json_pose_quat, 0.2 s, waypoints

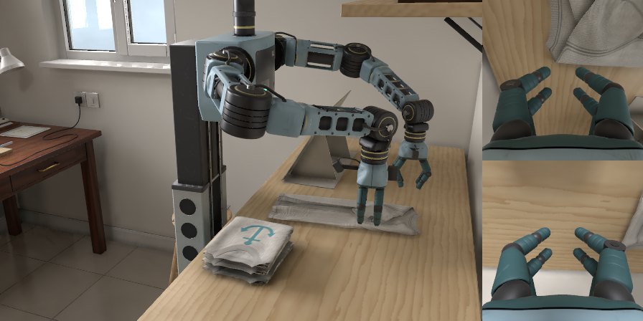R 453 -295 980, 0 0 -100, -2 100 0, 34, tips 19 -25 131, 19 25 131, -19 25 131, -19 -25 131. L 545 104 916, 0 0 -100, -100 -4 0, 35, tips 19 26 131, 19 -25 131, -19 -26 131, -19 26 131. Base. Camera 505 -1352 1483, -31 89 -34, 95 32 -2
{"right": {"position": [0.453, -0.295, 0.980], "rotation": [0.002, 0.011, -1.000, -0.002], "gripper": 0.034, "thumb": [0.019, -0.025, 0.131], "index": [0.019, 0.025, 0.131], "middle": [-0.019, 0.025, 0.131], "ring": [-0.019, -0.025, 0.131]}, "left": {"position": [0.545, 0.104, 0.916], "rotation": [0.000, -0.721, 0.693, 0.002], "gripper": 0.035, "thumb": [0.019, 0.026, 0.131], "index": [0.019, -0.025, 0.131], "middle": [-0.019, -0.026, 0.131], "ring": [-0.019, 0.026, 0.131]}, "base": [0.000, 0.000, 0.000]}

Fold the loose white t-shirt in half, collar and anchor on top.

{"right": {"position": [0.465, -0.276, 0.975], "rotation": [-0.001, 0.098, -0.995, -0.002], "ring": [-0.019, -0.026, 0.131]}, "left": {"position": [0.546, 0.104, 0.916], "middle": [-0.019, -0.025, 0.131]}}
